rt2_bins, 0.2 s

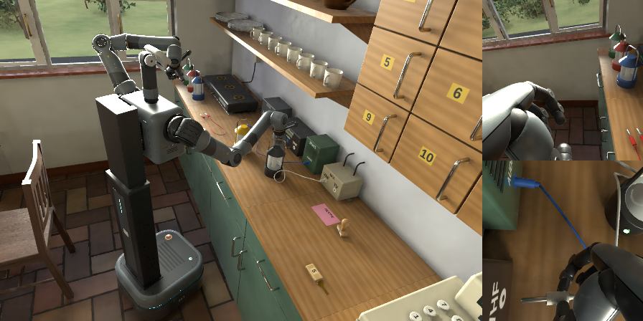R 688 -298 933, 60 25 -76, -62 -46 -64, 3, tips 16 31 108, 25 56 109, 6 45 63, -14 43 57. L 401 282 1234, 41 -5 -91, 4 -100 7, 13, tips 17 -26 107, 26 -67 109, 6 -44 75, -13 -40 67. Base. Camera -613 -1146 1892, 61 55 -57, 70 -71 7

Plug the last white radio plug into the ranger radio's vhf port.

0 136 125 127 132 138 120 255 128 128 128 128 128 128 128 128 128 128 128 128 128 128 128 128 128 128 220 128 128 128 128 128 128 128 128 128 128 128 128 128 128 128
